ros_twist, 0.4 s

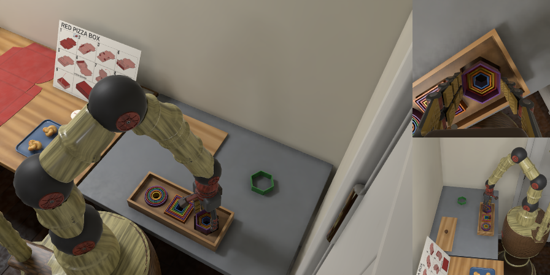R 312 -246 62, 0 0 -100, -63 -78 0, 69. Base. Camera -272 -452 1253, 59 21 -78, 34 -94 0

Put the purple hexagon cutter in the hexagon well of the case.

twist: {linear: {x: 0.001, y: -0.001, z: -0.025}, angular: {x: 0.00, y: 0.00, z: 0.00}}
gripper: {position: 0.064}
cmd_vel: {linear: {x: 0.000, y: 0.000}, angular: {z: 0.000}}
